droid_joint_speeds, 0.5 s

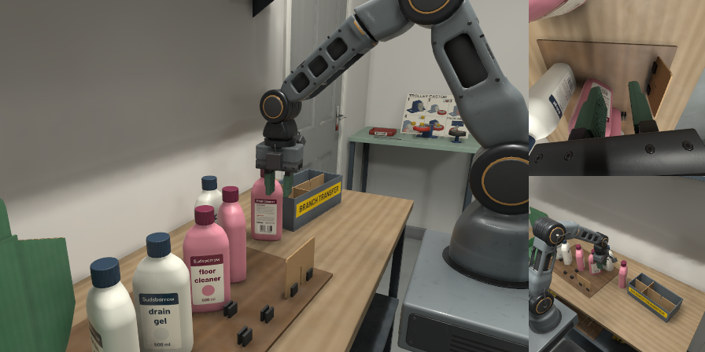R joints 2 21 109 0 49 79, 488 -18 185, 1 0 -100, -99 -16 -1, 30. Torso joints 583. Base. Camera 132 711 456, 46 -84 -28, -88 -48 0

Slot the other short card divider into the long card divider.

[-0.46, -0.10, 0.51, -0.01, -0.41, 0.82, 0.68, 0.000, 0.000, 0.000, 0.000]
